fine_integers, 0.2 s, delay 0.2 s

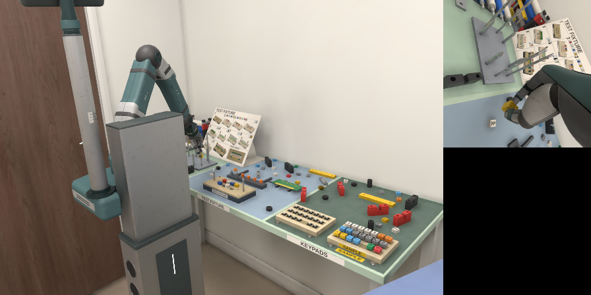R 231 -478 986, -18 -14 -98, 58 -81 1, 3, tips 15 33 124, 16 58 125, 7 45 63. Base. Camera -1047 553 1518, 70 -65 -30, -69 -72 -6
23080,-47804,98590,29034,9312,-3218,298,1507,3339,12369,1587,5779,12498,673,4495,6266,0,0,0

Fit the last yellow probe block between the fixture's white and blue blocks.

12626,-46123,98527,30357,5849,-2881,0,1621,4180,12106,1691,4953,12230,670,4500,6261,19,0,-1
